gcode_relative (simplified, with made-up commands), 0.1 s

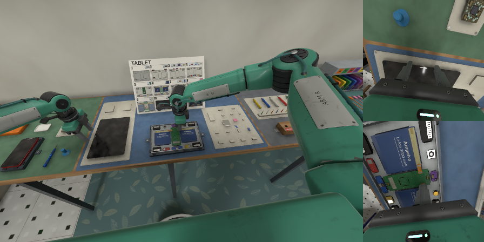R 583 -64 20, 0 1 -100, 100 -1 0, 0. L 599 391 32, 0 -8 -100, 100 -1 0, 60. Base. Camera 130 -10 573, 67 -10 -74, -14 -99 0

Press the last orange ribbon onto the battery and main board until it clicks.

G4 P0
